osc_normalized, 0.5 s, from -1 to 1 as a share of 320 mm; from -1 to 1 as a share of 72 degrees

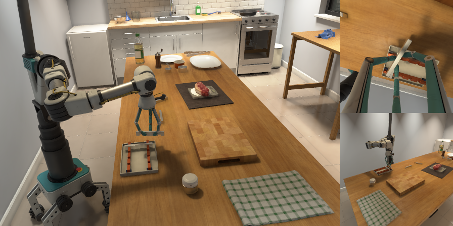R 254 -676 93, 4 3 -100, -76 -65 -5, 25, tips 0 -7 199, 22 13 199, -21 13 200. Base. Camera -414 -1569 783, 59 66 -47, 73 -68 -4

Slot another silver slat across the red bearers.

[-0.168, -0.004, -0.087, 0.006, -0.017, 0.114, 0.88, 0.000, 0.000, 0.000, 0.000, 0.000, 0.000, 0.000, 0.000, 0.000, 0.000, 0.000, 0.000]
